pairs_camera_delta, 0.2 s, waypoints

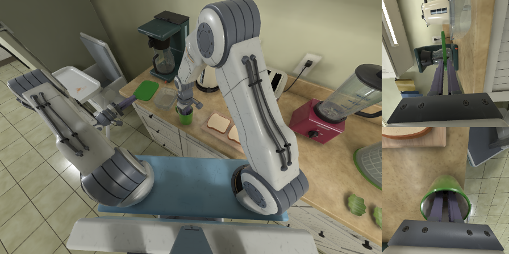R -27 -58 721, 0 51 86, -66 65 -39, 11. L -326 -166 727, 64 -66 40, 0 51 86, 8. Camera 621, 0 -51 -86

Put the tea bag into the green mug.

R: position x=+0 y=-1 z=-1 grip=+22 | L: position x=+20 y=+6 z=-2 rotation rx=+0.7 ry=+1.3 rz=-0.8 grip=-8
